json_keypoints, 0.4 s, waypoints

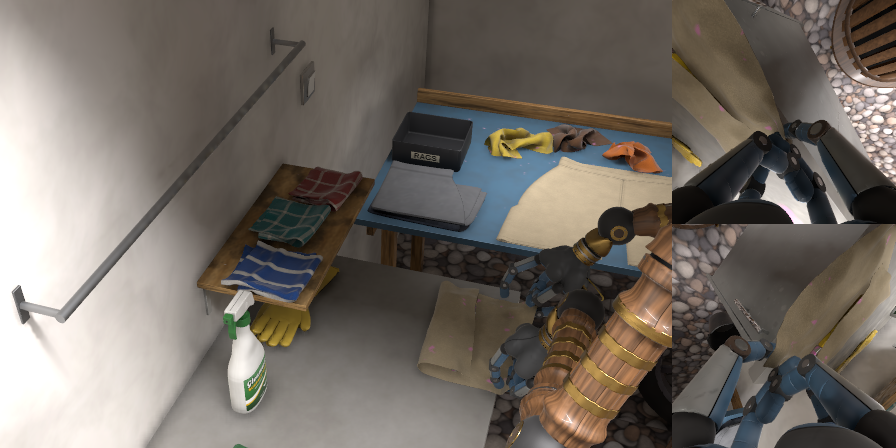R 345 -272 932, 59 21 -78, 81 -7 59, 46, tips 0 -18 175, -25 0 112, 0 48 179, 17 0 145. L 343 -24 929, 40 -11 -91, -91 -20 -37, 0, tips 0 8 177, -26 0 110, 0 -11 178, 17 0 141. Base. Camera 279 1205 2206, 27 -76 -59, -95 -32 -1
{"right": {"points": [275.2, -297.2, 1025.8, 318.9, -270.3, 912.5, 372.0, -274.7, 951.0], "thumb": [0.0, -17.6, 175.3], "index": [-25.0, 0.0, 111.9], "middle": [-0.2, 47.7, 179.2], "ring": [17.5, 0.2, 144.7]}, "left": {"points": [294.7, -10.9, 1038.1, 333.4, -26.1, 925.1, 351.6, -22.2, 932.5], "thumb": [0.0, 8.0, 176.6], "index": [-25.9, 0.1, 109.9], "middle": [0.0, -10.9, 178.2], "ring": [16.8, 0.2, 141.0]}, "base": [0.0, 0.0, 0.000]}

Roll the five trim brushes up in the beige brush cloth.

{"right": {"points": [266.4, -297.8, 1025.4, 310.9, -270.9, 912.4, 363.6, -275.4, 951.0], "thumb": [0.0, -18.0, 175.6], "index": [-25.9, 0.0, 114.0], "middle": [-0.3, 48.1, 179.5], "ring": [25.2, 0.2, 135.0]}, "left": {"points": [295.1, -10.6, 1037.5, 333.8, -26.2, 924.6, 352.0, -22.4, 932.0], "thumb": [0.0, 4.0, 174.2], "index": [-26.3, 0.0, 113.4], "middle": [0.0, -3.3, 174.0], "ring": [24.1, 0.2, 130.4]}, "base": [0.0, 0.1, 0.000]}
